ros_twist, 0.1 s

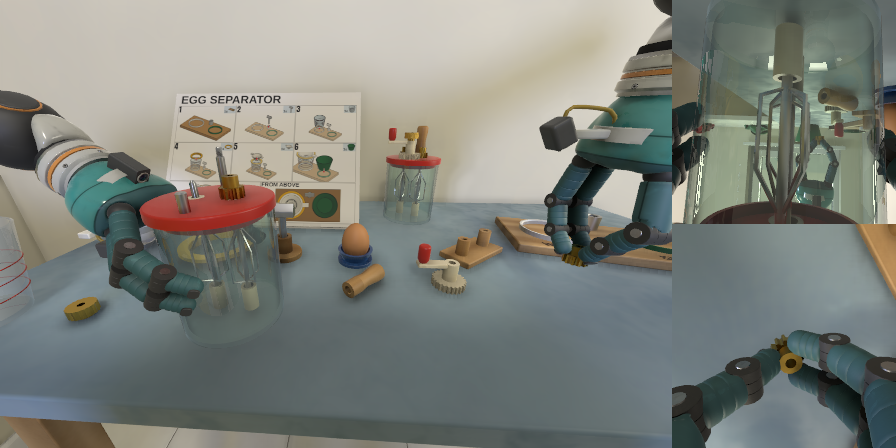R 399 -306 74, 6 0 -100, 99 -14 6, 3, tips 0 -10 144, 12 10 146, -12 10 146. L 423 83 70, -26 -82 -51, 95 -30 0, 98, tips 0 60 145, 12 -55 147, -12 -55 147. Base. Head -6 22. Camera 194 -10 197, 92 -10 -38, -11 -99 0

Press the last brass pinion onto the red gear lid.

right_twist: {linear: {x: 0.013, y: 0.203, z: 0.138}, angular: {x: 0.01, y: -0.01, z: 0.36}}
right_gripper: {position: 0.000}
right_thumb: {thumb_x: 0.000, thumb_y: 0.000, thumb_z: 0.000}
right_index: {index_x: 0.000, index_y: 0.000, index_z: 0.000}
right_middle: {middle_x: 0.000, middle_y: 0.000, middle_z: 0.000}
left_twist: {linear: {x: 0.000, y: 0.000, z: 0.000}, angular: {x: 0.00, y: 0.00, z: 0.00}}
left_gripper: {position: 0.083}
left_thumb: {thumb_x: 0.000, thumb_y: 0.000, thumb_z: 0.000}
left_index: {index_x: 0.000, index_y: 0.000, index_z: 0.000}
left_middle: {middle_x: 0.000, middle_y: 0.000, middle_z: 0.000}
cmd_vel: {linear: {x: 0.000, y: 0.000}, angular: {z: 0.00}}
head: {pan: 0.00, tilt: 0.00}
